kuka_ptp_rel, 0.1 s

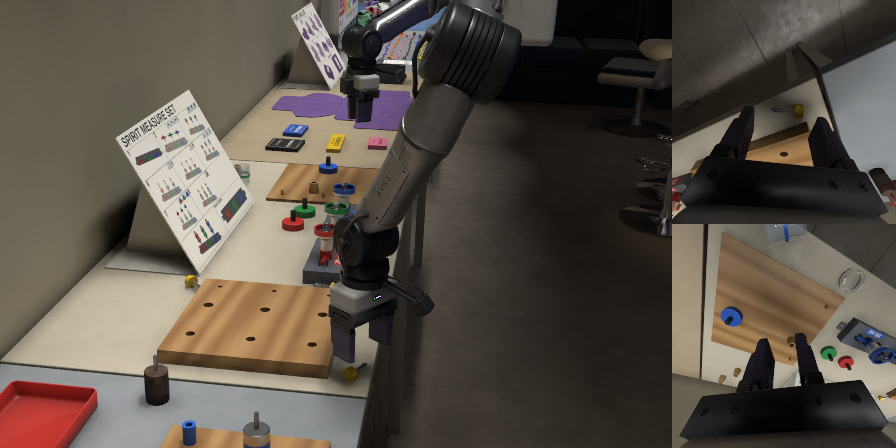R joints 11 74 -51 124 54 -69 14, 298 -379 189, 0 0 -100, -58 81 0, 28. L joints 0 80 -67 103 46 -32 8, 179 503 59, 0 0 -100, 60 80 0, 68. Torso joints 605. Base. Camera 57 1659 701, 13 -92 -36, -99 -15 2

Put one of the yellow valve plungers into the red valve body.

L: PTP_REL {A1 -0.04, A2 -0.49, A3 0.15, A4 -0.70, A5 0.24, A6 0.05, A7 0.75}
